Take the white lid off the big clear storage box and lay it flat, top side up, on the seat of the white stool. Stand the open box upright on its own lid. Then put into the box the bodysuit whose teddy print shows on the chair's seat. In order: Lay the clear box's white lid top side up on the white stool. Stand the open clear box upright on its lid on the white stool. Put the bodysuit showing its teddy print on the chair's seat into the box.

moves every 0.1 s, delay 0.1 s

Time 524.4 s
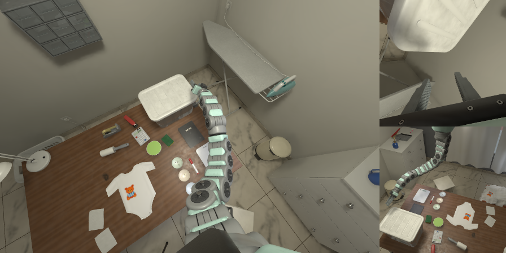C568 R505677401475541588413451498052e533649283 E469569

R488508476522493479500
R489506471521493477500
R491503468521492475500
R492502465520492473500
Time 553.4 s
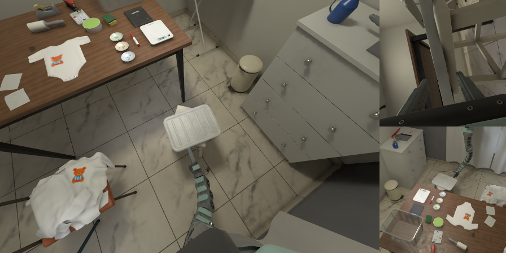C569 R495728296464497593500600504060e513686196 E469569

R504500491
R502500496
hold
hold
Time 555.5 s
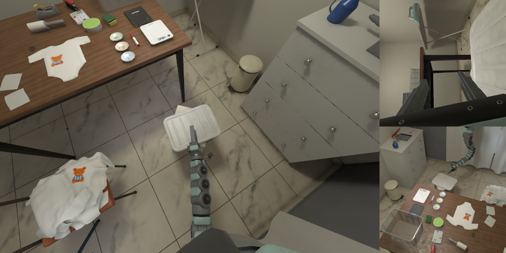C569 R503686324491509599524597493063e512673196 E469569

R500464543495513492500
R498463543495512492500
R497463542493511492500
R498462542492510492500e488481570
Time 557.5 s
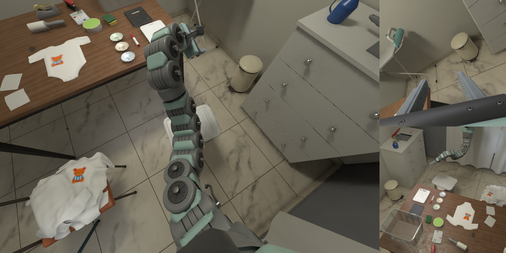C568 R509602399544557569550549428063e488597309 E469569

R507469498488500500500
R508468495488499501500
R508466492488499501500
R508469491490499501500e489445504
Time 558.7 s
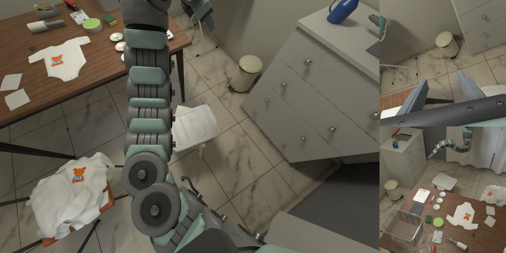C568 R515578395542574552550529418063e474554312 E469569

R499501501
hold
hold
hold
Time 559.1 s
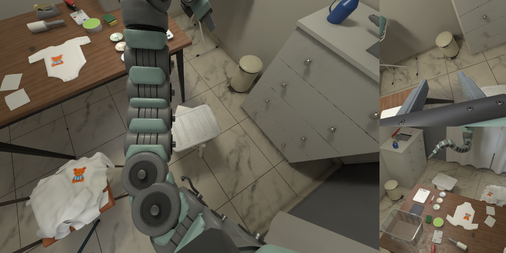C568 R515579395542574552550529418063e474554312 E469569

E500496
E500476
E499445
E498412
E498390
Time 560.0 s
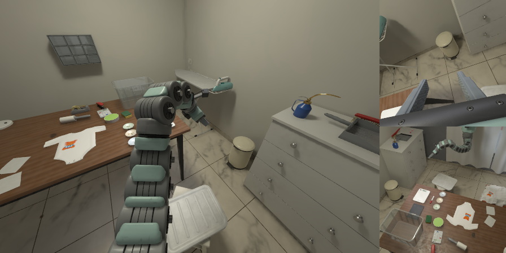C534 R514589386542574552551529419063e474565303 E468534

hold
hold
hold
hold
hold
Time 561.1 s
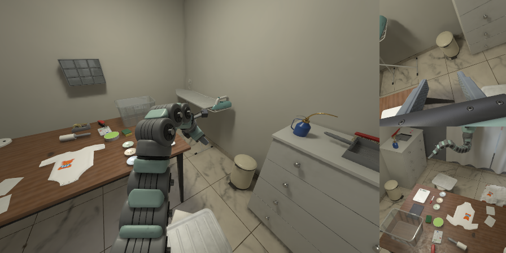C529 R515591385542574552551529419063e474566303 E468529

B526504500
B531505500
B536506500
B540507499
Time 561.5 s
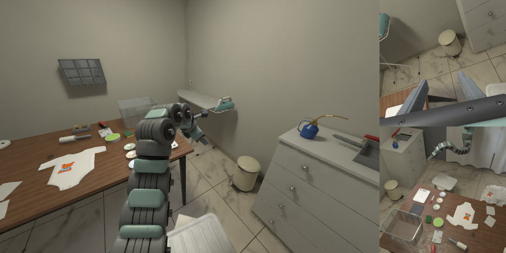C529 R515591386542574552551529419063e474566303 E468529

B544508499
B548508500
B552508500
B556509500
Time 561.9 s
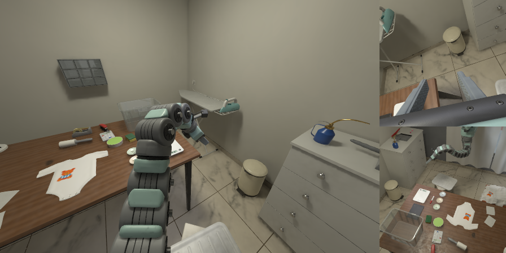C529 R515591386542574552551529419063e474566303 E468529

B559510500
R499500500499500500500 B561511499
R500500500 B564511499
B566511500
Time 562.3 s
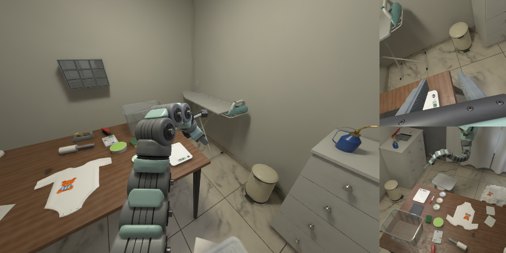C529 R514591386542575552551528419063e474566303 E468529

B568511500
B570512499
B572512499
B572512500
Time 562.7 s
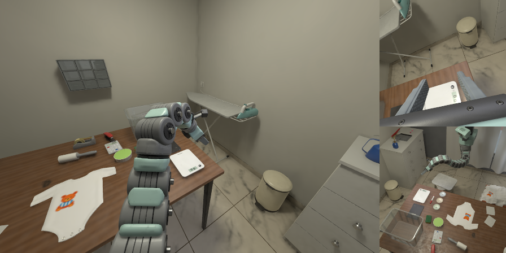C529 R515591386542575552551528418063e474566303 E468529

B572512500
B572512500
B572512499
B571512499
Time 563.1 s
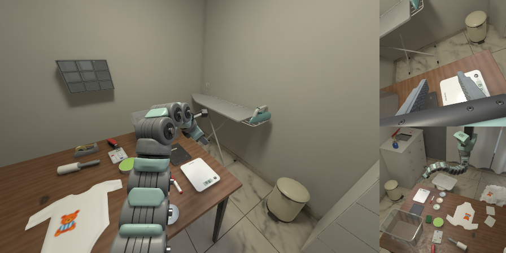C529 R515591386542575552551528418063e474566303 E468529

B570512500
B569512500
B567511500
B565510499
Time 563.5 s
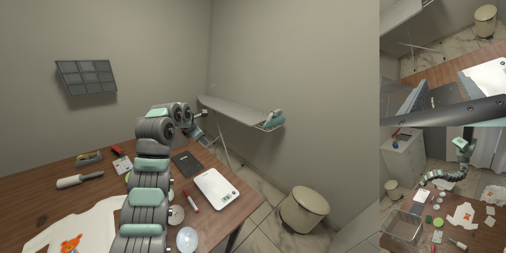C529 R515591386542575552551528418063e474566303 E468529

B562510499
B560510500
B556510500
B553509500
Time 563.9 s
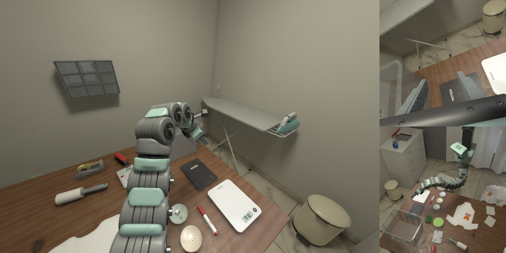C529 R515591386542575552551528418063e474566303 E468529

B549508500
B545508500
B541507499
B536506499
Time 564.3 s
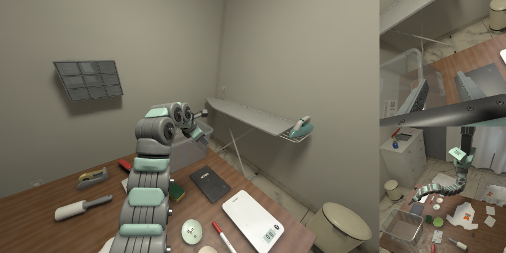C529 R515591386542575552551528418063e474566303 E468529

B532505500
B527504500
B522504500
B517503500
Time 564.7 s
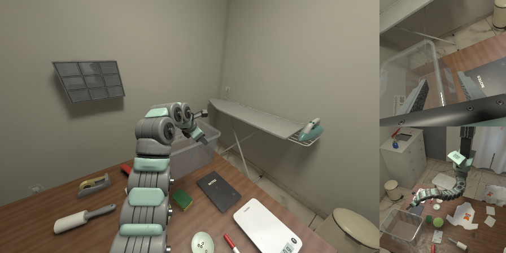C529 R515591386542575552551528418063e474566303 E468529

B512502500
B507501500
hold
hold
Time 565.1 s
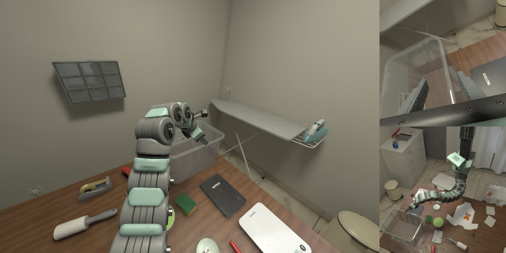C529 R515591386542575552551528418063e474566303 E468529

R502503500
R503507501
R505513502
R506519502500500500487
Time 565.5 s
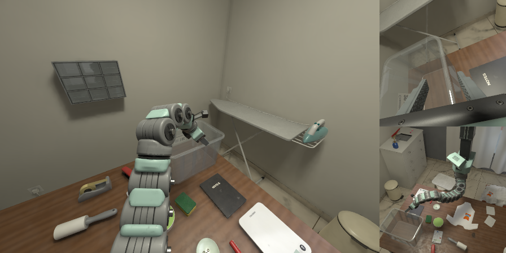C529 R515592386542575552551528418063e474567303 E468529

R508523504
R507525507
R505526510
R504525511501499501484
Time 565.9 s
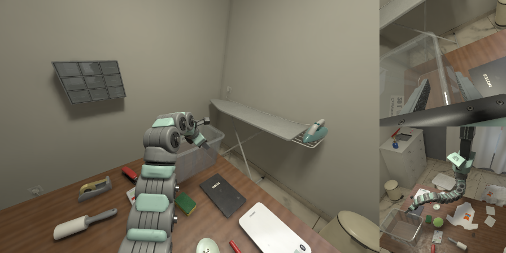C529 R518602388542575551551528418052e477574303 E468529

R504524510
R503522509500500500500
R502518508
R502513507
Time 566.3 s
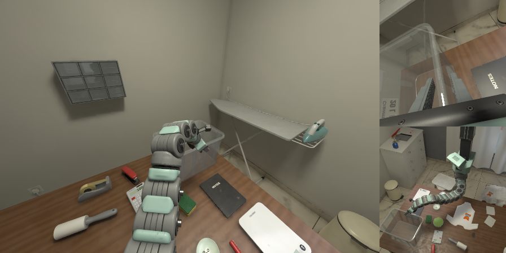C529 R520612392541575552551528418036e480579305 E468529

R502509504
R501506502
hold
R500501501
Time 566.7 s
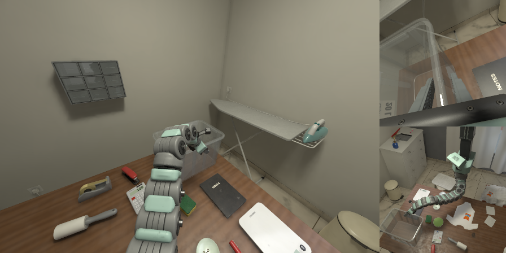C529 R521616394542575552551528418036e480581305 E468529

hold
R500500500500500500464
hold
hold
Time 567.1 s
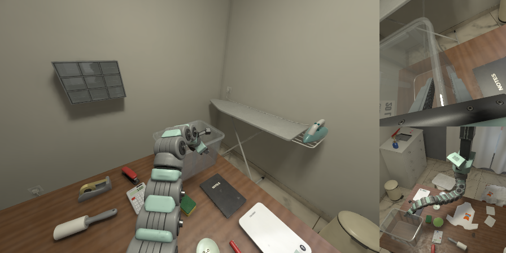C529 R521616394542575552551528419036e480581305 E468529

hold
hold
hold
hold
hold
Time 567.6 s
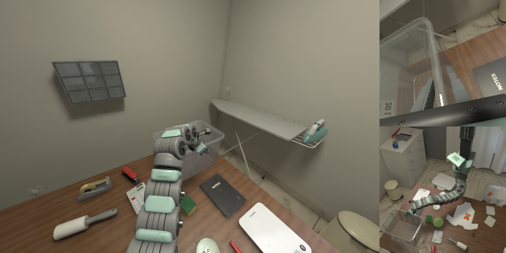C529 R520617394542575552551528419028e480581305 E468529

hold
hold
R501499500
R501496500
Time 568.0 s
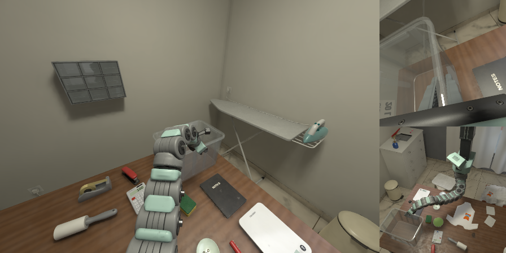C529 R520616394542575552551528419016e480581305 E468529

R501490500501500501500
R500482501
R499476502
R498471503505500503500
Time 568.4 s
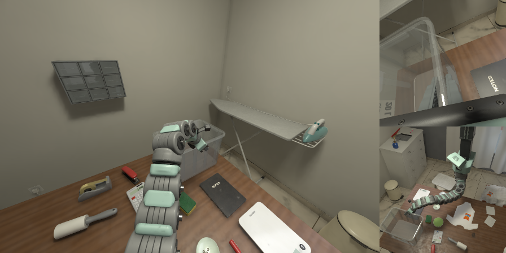C529 R521612394543576549551524418016e480578307 E468529

R498471502
R499473503
R498479503504500503500
R499486502
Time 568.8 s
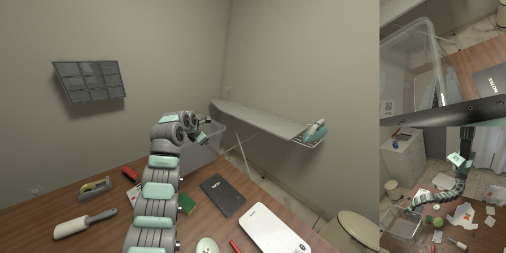C529 R520602394543575551551526418016e479570308 E468529

R500492501
hold
R498496502
hold
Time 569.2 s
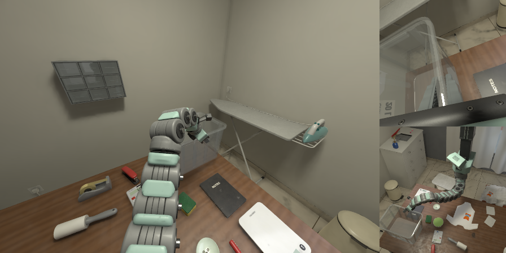C529 R521600394542575551551527418016e479568308 E468529

R498497502504500503500
Re500499496
hold
R500497501503500503500
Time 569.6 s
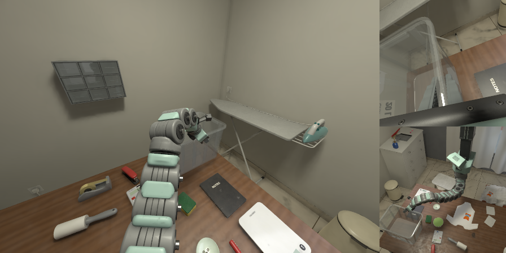C529 R520600394542575552551528419016e479568307 E468529

R500497502504500504500
hold
hold
hold
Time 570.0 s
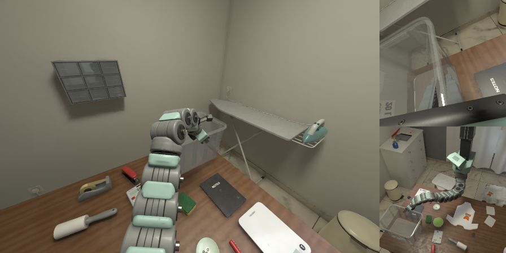C529 R521600394541575552551529419016e480568307 E468529

R499497502504500503500
hold
B496501499
B490501497
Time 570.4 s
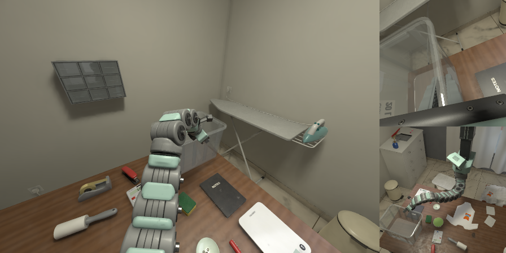C529 R521600394541574553551530419016e480569307 E468529

R500497500503500503500 B484502496
R500498500 B478503495
B473503493
B469504492
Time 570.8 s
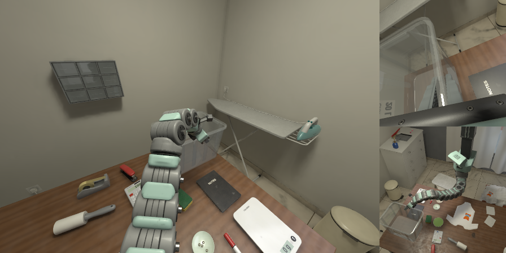C529 R520600394541574553551530419016e479569308 E468529

B464505491
B460505490
B455506488
B451507487
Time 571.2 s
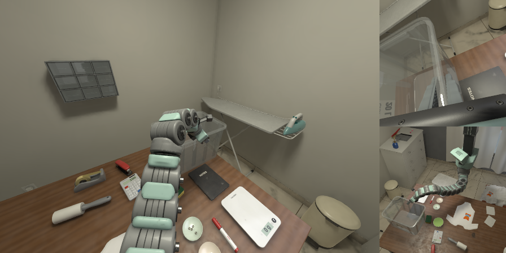C529 R520600394541574553551530419016e478569309 E468529

B447507487
B444507486
B441508485
B438509484
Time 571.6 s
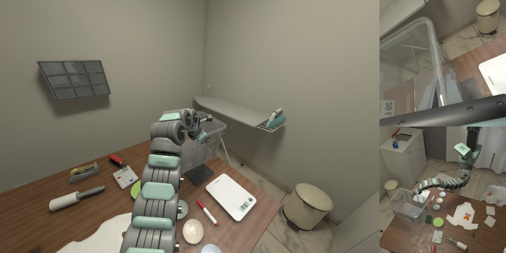C529 R521600394541574553551530419016e478569309 E468529

B435509483
B433509482
B431509482
B429509482
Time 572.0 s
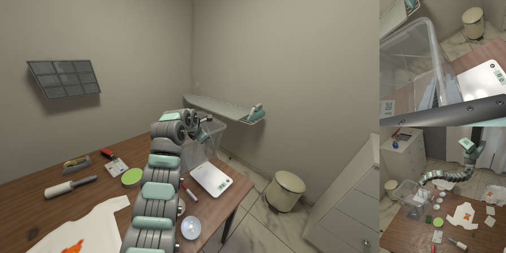C529 R521600394541574553551530419016e477569310 E468529

B428510482
B428510482
B428510482
B428510481
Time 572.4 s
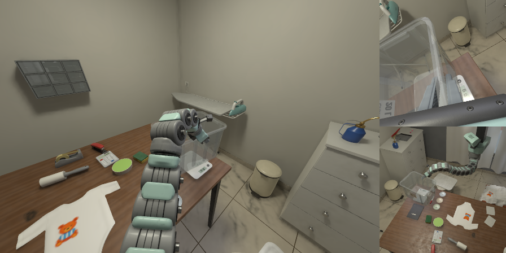C529 R521600394541574553551530419016e477569310 E468529

B428510481
B429510482
B431510483
B432509483
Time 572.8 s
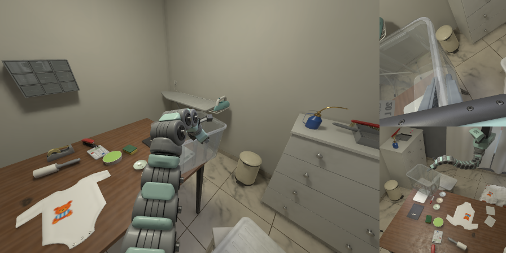C529 R521600394541574553551530419016e477569310 E468529

B434509483
B437509483
B440508484
B443507486
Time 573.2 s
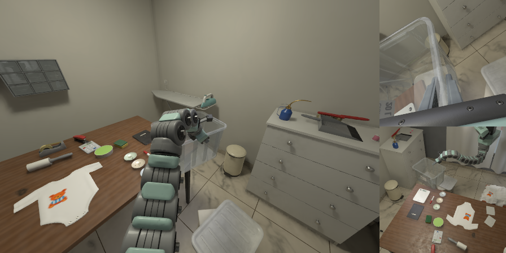C529 R521600394541574553551529419016e477569310 E468529

B446507487
B449507487
B454506488
B458505489
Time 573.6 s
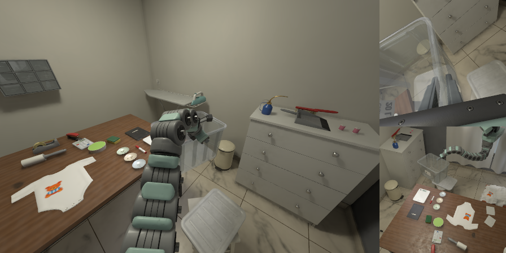C529 R521600394541574553551530419016e478569309 E468529

B463505490
B467505492
B472504493
B477503494
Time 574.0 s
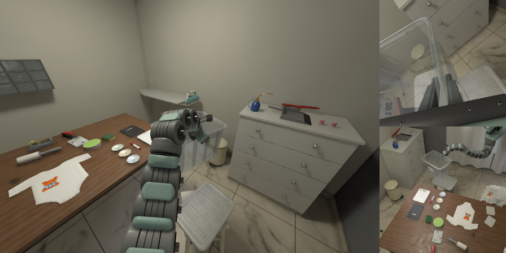C529 R521600394541574553551530419016e479569308 E468529

B483502495
B488501497
B493500499
hold
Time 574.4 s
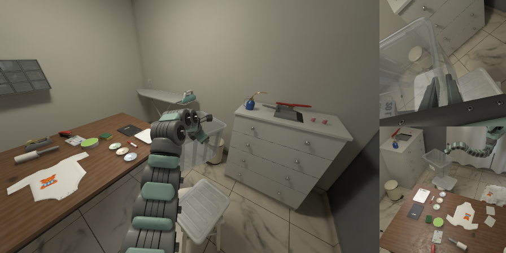C529 R521600394541574553551530419016e479569307 E468529

hold
hold
hold
hold
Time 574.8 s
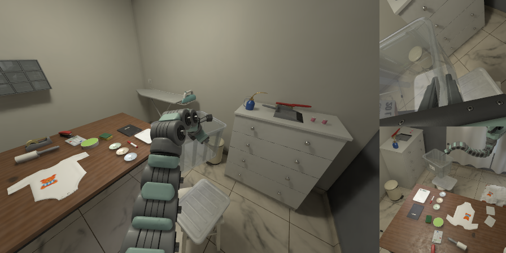C529 R521600394541574553551530419016e480569307 E468529

R499497501 E498505
E492526
E483555
E475580
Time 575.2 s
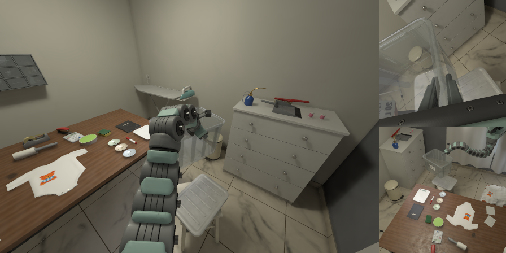C532 R517598395540574554552530420016e478568307 E467532

E473587
E478573
hold
hold
